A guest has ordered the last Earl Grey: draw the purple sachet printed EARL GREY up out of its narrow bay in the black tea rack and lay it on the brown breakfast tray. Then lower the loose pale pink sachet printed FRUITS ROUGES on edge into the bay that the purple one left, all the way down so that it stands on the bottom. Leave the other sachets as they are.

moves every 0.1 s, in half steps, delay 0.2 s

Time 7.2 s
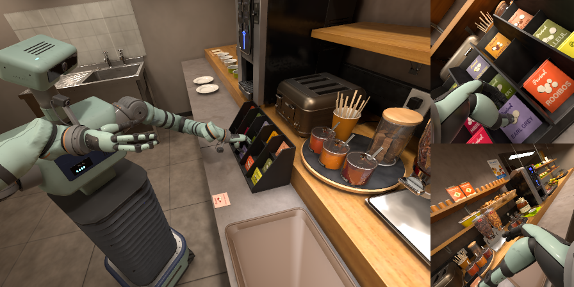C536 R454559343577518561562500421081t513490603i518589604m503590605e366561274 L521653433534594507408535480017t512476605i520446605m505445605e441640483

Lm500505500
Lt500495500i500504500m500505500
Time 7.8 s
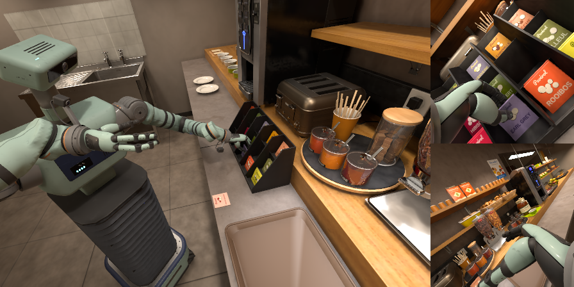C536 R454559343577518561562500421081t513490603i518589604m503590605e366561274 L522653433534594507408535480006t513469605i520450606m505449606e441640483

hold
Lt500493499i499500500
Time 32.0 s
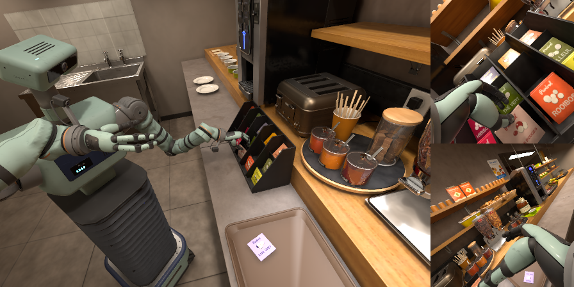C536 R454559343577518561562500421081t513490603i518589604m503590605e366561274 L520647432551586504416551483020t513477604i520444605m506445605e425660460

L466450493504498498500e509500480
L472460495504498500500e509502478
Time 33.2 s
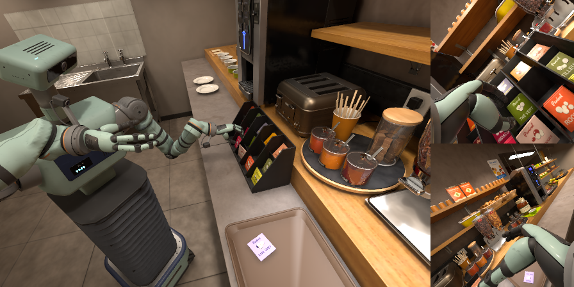C536 R454559342577518561562500421081t513490603i518589604m503590605e366561274 L513634430555583511419556483030t512482604i520439605m506439605e426661455

hold
hold
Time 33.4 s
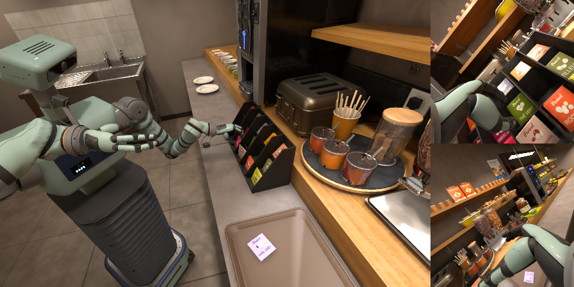C536 R454559342577518561562500421081t513490603i518589604m503590605e366561274 L513634430555583511419556483030t512482604i520439605m506439605e426661455

done
